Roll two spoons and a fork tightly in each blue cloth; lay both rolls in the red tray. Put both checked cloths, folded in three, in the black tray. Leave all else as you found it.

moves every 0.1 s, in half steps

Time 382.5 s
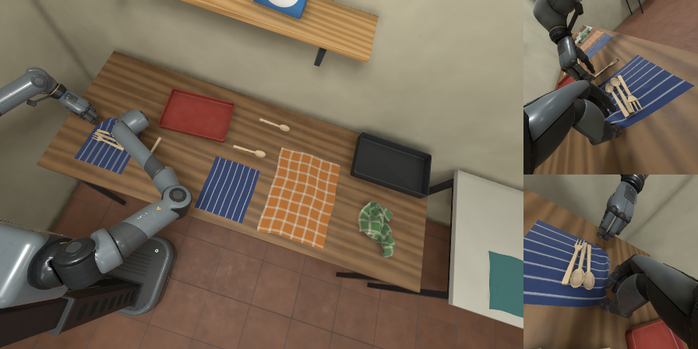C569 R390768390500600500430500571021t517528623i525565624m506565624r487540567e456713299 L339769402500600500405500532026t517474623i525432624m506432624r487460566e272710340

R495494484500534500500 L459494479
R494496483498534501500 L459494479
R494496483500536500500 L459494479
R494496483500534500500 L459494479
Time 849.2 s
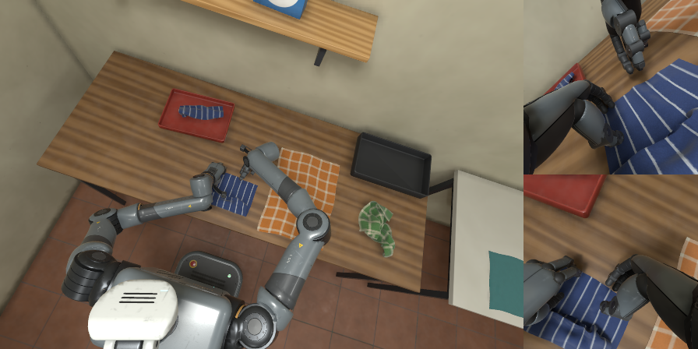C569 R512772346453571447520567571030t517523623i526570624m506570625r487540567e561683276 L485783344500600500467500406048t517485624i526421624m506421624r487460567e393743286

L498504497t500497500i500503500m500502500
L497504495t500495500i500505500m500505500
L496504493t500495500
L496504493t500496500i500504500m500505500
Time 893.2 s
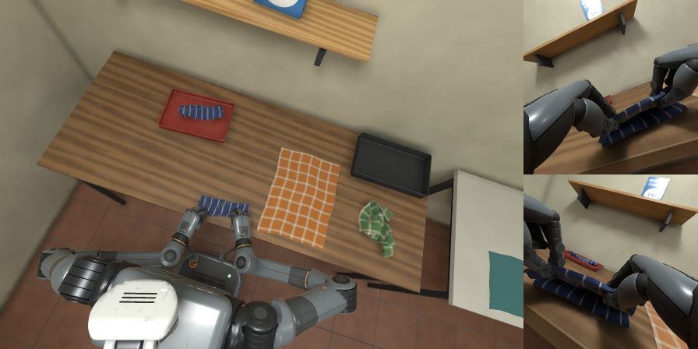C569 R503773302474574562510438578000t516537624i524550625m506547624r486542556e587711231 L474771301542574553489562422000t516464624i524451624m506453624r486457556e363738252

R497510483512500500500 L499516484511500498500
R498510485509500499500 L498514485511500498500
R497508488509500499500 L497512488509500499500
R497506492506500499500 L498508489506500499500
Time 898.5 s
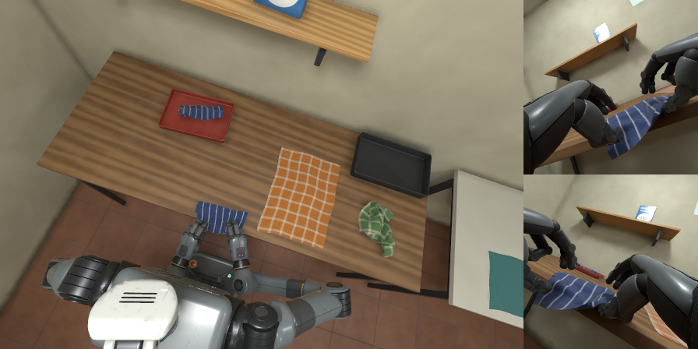C569 R500777286472563572506426567040t517518624i526575625m506575624r487540566e585718225 L473778285541560569494577436040t517482623i526425625m506425625r487460567e367742244

R499498491 L499502494
R499500491 L499502494500502500500
L500502496
R499500498
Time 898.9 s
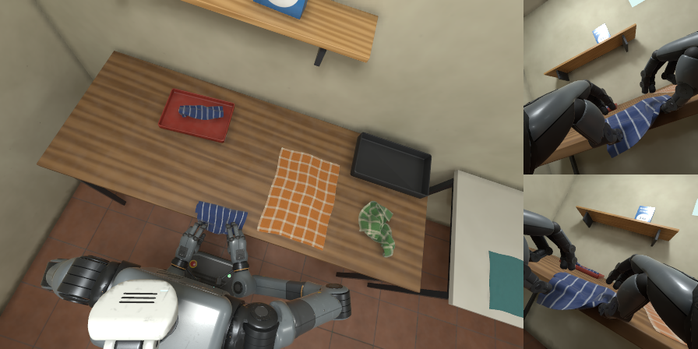C569 R500777284472563573506426567040t517518624i526575625m506575624r487540566e585718225 L473779284541560568494577436040t517482623i526425625m506425625r487460567e367742244

hold
hold
hold
R497500495t500499500i500501500m500502500 L499494503496500500500t500501500i500498500m500498500
R494496490499502498500t500493500i501507500m500507500 L499486506492502503500t500507500i501493500m500493500
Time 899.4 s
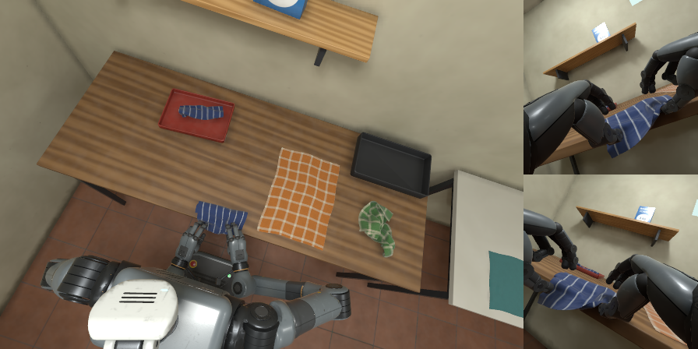C569 R499777283472563573506426567041t517518624i526575625m506576624r487540566e585718225 L473778284541562567493575434041t517482623i526424625m506424625r487460567e367742244

R495488492493504500500t500488500i501512500m500512500e503496501 L499478510488504503500t500513500i501488500m500487500
R497482499486506500500t500486500i501514500m500514500 L500474514485504502500t500515500i501486500m500486500
R500476507481506500500 L499478522482502504500t500510500
R501474513478508499500 L500482526478502506500
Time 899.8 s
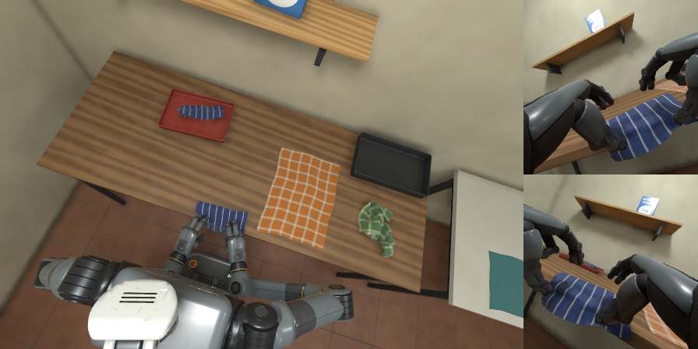C569 R499774283475569567509432573068t517505624i527589625m506589625r487540566e586716224 L473774287541570559490568427069t517496624i527410625m506410625r487460567e364739245

R502476518477508500500 L499486529476502508500e490490514
R504480521476508499500 L499488529479502508500
R504488526476506499500 L498490532479502508500
R505492530477506500500 L498490532478502506500
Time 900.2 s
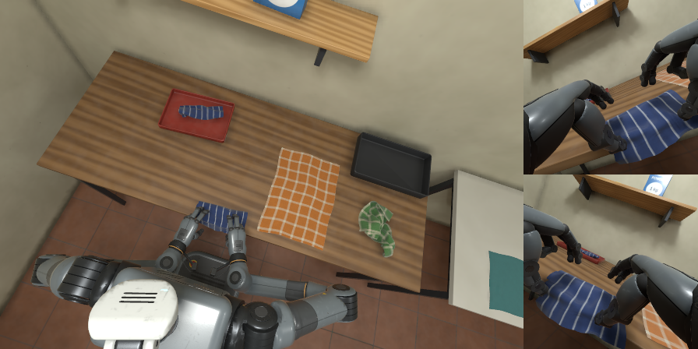C569 R500770288479582553513448585071t517503624i528590625m506591624r487540566e588712224 L472772294536582544485552416072t517497624i528409625m506409625r487460567e362737247

R505494530478506499500 L500490531480502505500
R503496531477506498500 L500490531480502505500
R503498531476506499500e497488530 L500494531477502509500
R503500531477506500500e497486533 L502498529477500509500
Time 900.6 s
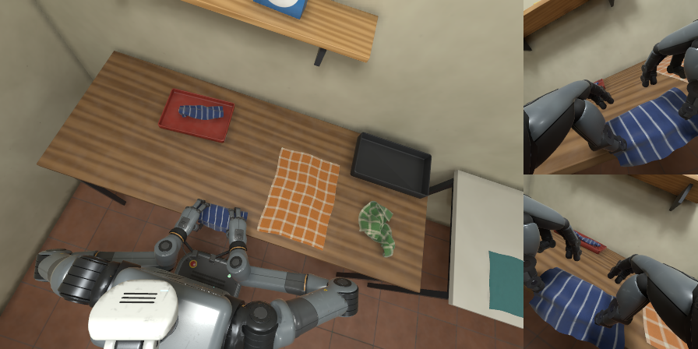C569 R501770294481590539517464592071t517503624i528590625m506591624r487540566e588710229 L472771300532590530481537409072t517497624i528409625m506409625r487460567e362737251

R505504530477506500500 L505504530477500509500
R505506530477504500500 L505508527476500508500
R504510528475504501500 L505510527475500509500
R504512526475502501500 L505510527476500510500
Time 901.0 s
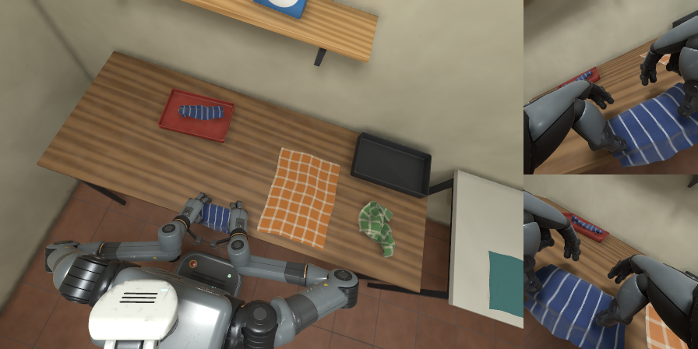C569 R501772300481596522520481596072t517503624i528590625m506591624r487540566e587707235 L473773306526596513479519404072t517497624i528409625m506409625r487460567e366739258

R505514523477502500500 L504508526479502508500e517502539
R504512521481502500500 L504508521483502506500e512498535
R502508515487502501500 L502506515487500506500
R501504509491500501500 L501502509493500504500
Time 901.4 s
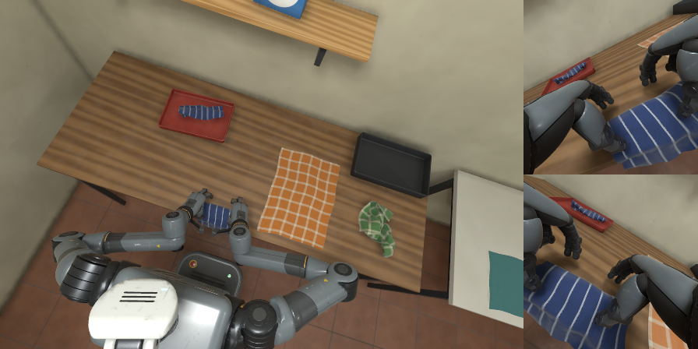C569 R502774303481598511522493597072t517503624i528590625m506591624r487540566e587705240 L474774309522598502478507403072t517497624i528409625m506409625r487460567e369740265

L499502503497500502500
hold
L500500500
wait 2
R500504500 L500502500
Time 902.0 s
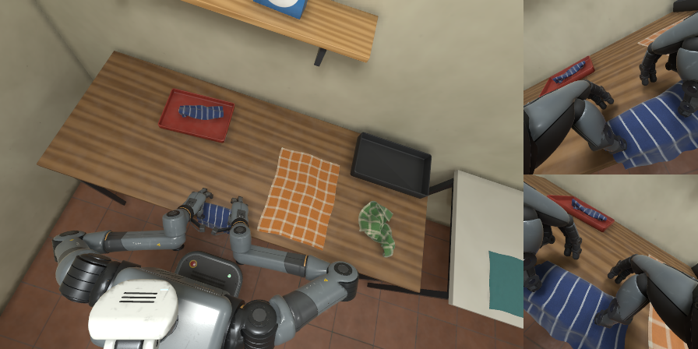C569 R502775304481598509521495598072t517503624i528590625m506591624r487540566e586704240 L474775310521598500478505403072t517497624i528409625m506409625r487460567e370740266

R500508500 L500508500
R500512500 L500512500
R502516499 L500514500
R502516499 L501516497
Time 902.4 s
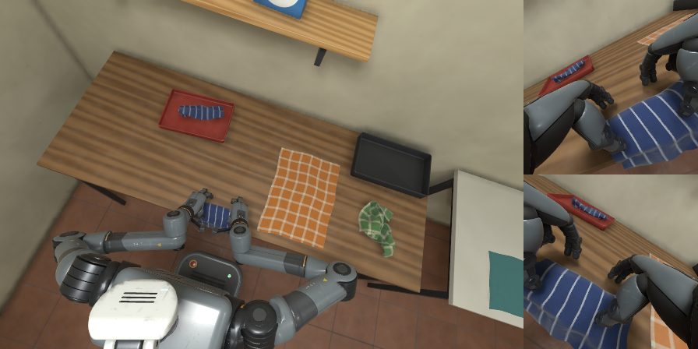C569 R502777304481598509521495598072t517503624i528590625m506591624r487540566e586706240 L474777310521598500478505403072t517497624i528409625m506409625r487460567e370740265

R499516498 L501518497
R500516500e496504505 L500516500
R501516502 L499516503
R500514504 L500514504
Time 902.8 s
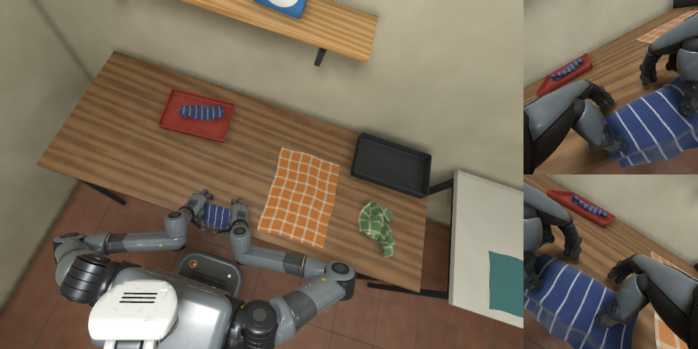C569 R502781304481598509521495598072t517503624i528590625m506591624r487540566e585707240 L474780310521598501478505403072t517497624i528409625m506409625r487460567e370741264

R499512503 L502512503
R501508502 L501508502
R500506500 L500506500
hold
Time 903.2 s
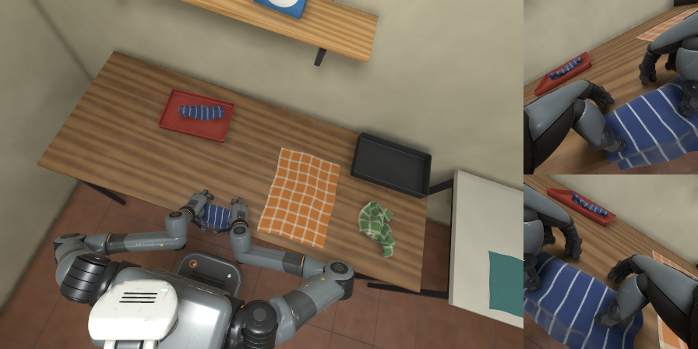C569 R502782304481598509521495598072t517502624i528590625m506591624r487540566e585708241 L474782310521598500478505403072t517497624i528409625m506409625r487460567e370741264

hold
hold
hold
Rt500499500m500499500 Lt500499500m500501500
R501504497t500505500i499494500m500494500 L499500498t500493500i499505500m500506500
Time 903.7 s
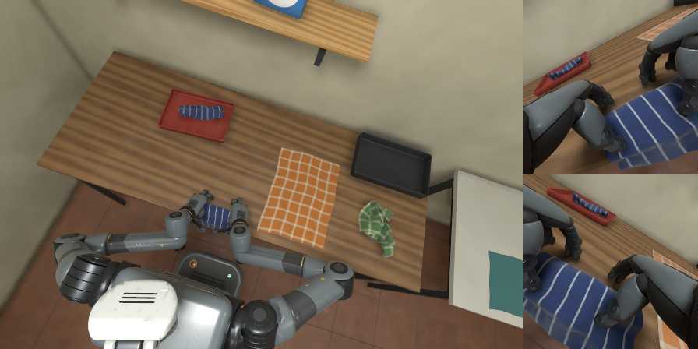C569 R502782304481598509521495598072t517503624i528590625m506591624r487540566e585708241 L474783310521598500478505403072t517497624i528409625m506409625r487460567e370741264

R501504494t500511500i499489500m500488500 L498500497t500488500i499511500m500512500
R499504491i499488500m500488500 L499500494t500488500i499511500m500512500
R500504493t500511500i499489500m500488500 L499500494t500489500i499511500m500512500
R500504496t500511500i499488500m500488500 L499500494502500499500t500490500i499512500m500512500
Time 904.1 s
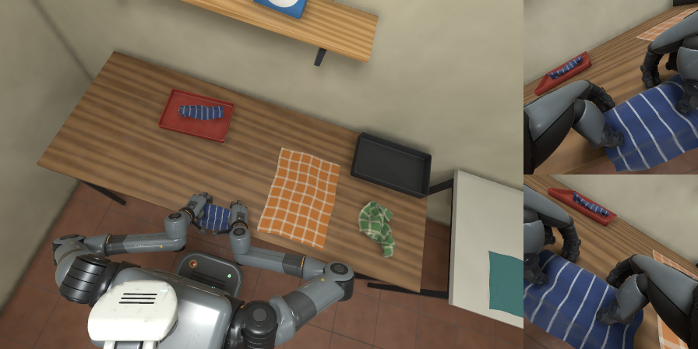C569 R502782303481598509521495598052t517510624i526578625m506578625r487540566e585708240 L473782309521598501478505403047t517485624i526421625m506422625r487460567e370741263

R500504496502502499500t500510500i500495500m500495500 L500500496t500491500i499507500m500505500
R500504496t500510500i499495500m500495500 L499502494t500498500i499506500m500505500
R501506494t500511500 L499502494t500501500i500501500m500501500
R500506493503500501500t501502499i500496499m500496499 L499502494t500497499i500504499m500505499r500500499
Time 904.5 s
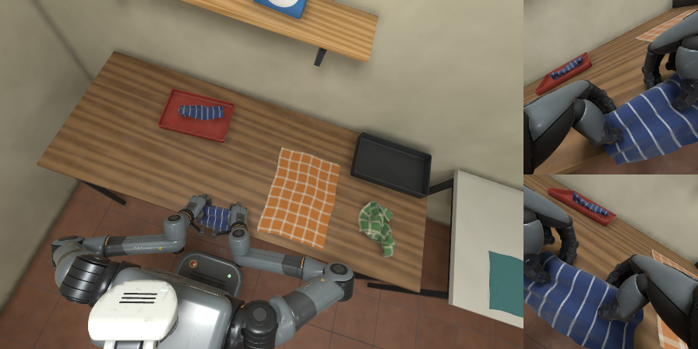C569 R502782302481598509522495597040t516515624i526572625m506572625r487540566e585709239 L473782308522598501478506403037t517482624i526429625m506427625r487460567e369741262

R500506493t501505499i499493499m500494499r500500497 L499502494t500494499i500504499m500505499r500500497
R501506494502500499500t501505499i499493499m500495499 L499502494
R499504494r500500497 L500502493r500500497
R499504491r500500497 L499502494r500500497
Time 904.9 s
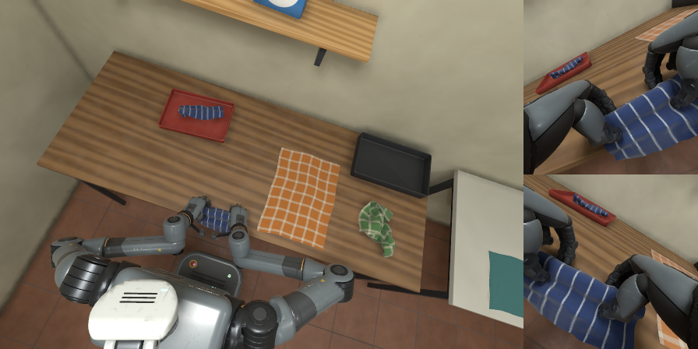C569 R502782301481598511521494597035t517517623i525569625m506568624r487540564e585709239 L473783307522598501478506403031t517478623i525432624m506430625r487460564e369741261

R499506491m500497499r500500497 L499500494502500499500i500502500m500502500r500499498
R499506491i500495499m500497499 L499502494
R499504491t500504499r500501498 L500502496t500498500i500502500r500499499
R500504496502500499500t500503500m500496500 Li500502500m500502500
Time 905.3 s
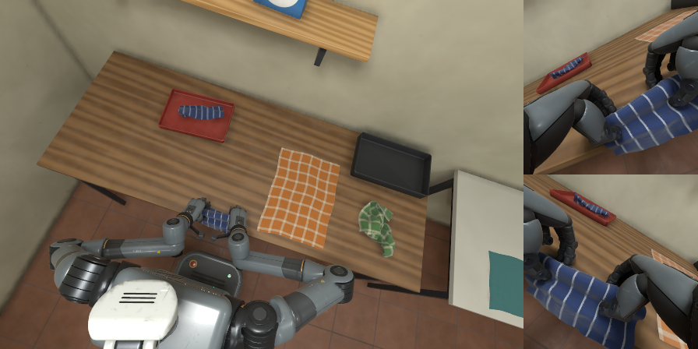C569 R501782299481598511521494597029t518521623i525565624m506568624r487540561e585710238 L473783305522597502478507403026t517476623i525433624m506433624r487459562e368741259

Ri500497500
Lt500498500i500503500
Rt500503500i500497500m500496499 L500502500
Lt500499500i500502500r500500501
Rt500502500r500500501 Lm500501500r500501502
Rr500500502
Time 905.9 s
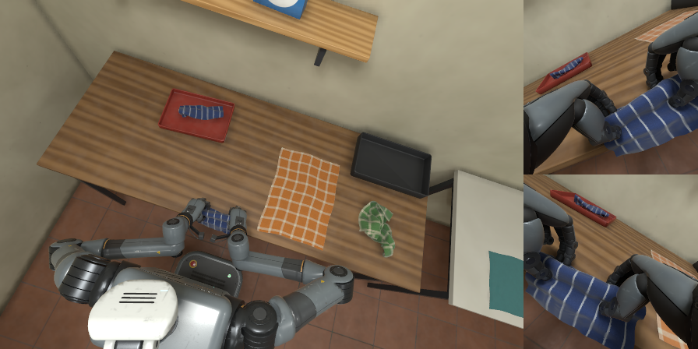C569 R501782299481598511521493597027t517521623i525563624m506565625r487541560e585710238 L473782305522597502478507403025t517476623i525434625m506434624r487459562e368741259

Lr500500502
Rt500503500r500499502 Lt500498500i500502500m500501500r500500502
R500506496t500505500i500497500m500496499r500500501 L499502498t501495499i500503499m500502499r500499500
Rr500500499 L500502496i500504499r500500498
R500506493t500505499i500496499m500495499 L500502496m500503499r500500497
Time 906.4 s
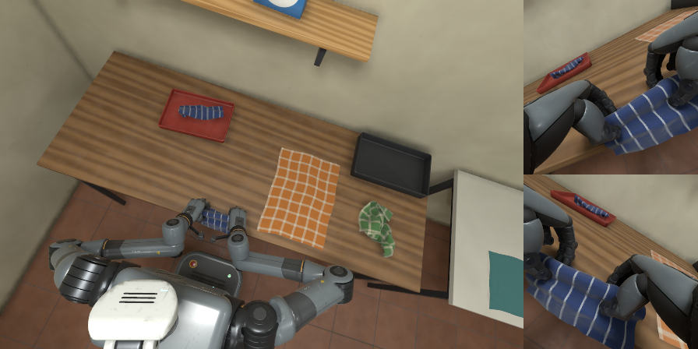C569 R501782299481598512521492597026t517522624i525563625m506565625r487541562e585710238 L472782305522597502478507403024t517475623i525435624m506435624r487459563e368741259

R500506493t500506499r500500498 L500502496t500495499r500500497e500498504
R500506493 L500502496e499498506
Ri500496499 L500502496
hold
